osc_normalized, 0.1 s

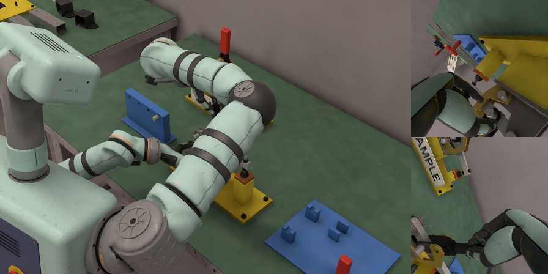R 536 -76 240, -6 -47 -88, 98 -20 3, 2, tips 13 30 104, 19 44 106, 5 44 105. L 496 -63 136, 97 -21 -9, 23 95 21, 19, tips 13 -18 105, 13 -62 105, 5 -37 57. Base. Camera -344 -616 1034, 64 41 -65, 55 -84 1

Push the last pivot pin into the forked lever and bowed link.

[0.000, 0.000, 0.000, 0.000, 0.000, 0.000, 1.00, 0.000, 0.000, 0.000, 0.000, 0.000, 0.000, 0.000, 0.000, 0.000, -0.016, 0.089, -0.017, 0.063, -0.018, 0.001, 0.50, 0.000, 0.000, 0.000, 0.000, 0.000, 0.000, 0.000, 0.003, 0.015, 0.000, 0.000, 0.000]
